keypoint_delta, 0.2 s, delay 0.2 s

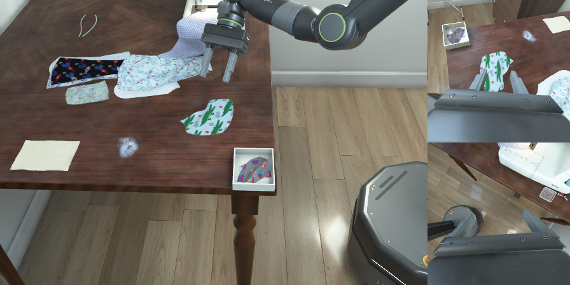R 304 470 1343, -33 90 -28, -52 7 85, 110. L -23 619 892, -31 68 -66, -90 0 43, 53. Camera 1464, -3 69 72, 100 4 0

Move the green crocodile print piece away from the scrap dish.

R500500500500500499499500499 L479540450499500500499501500
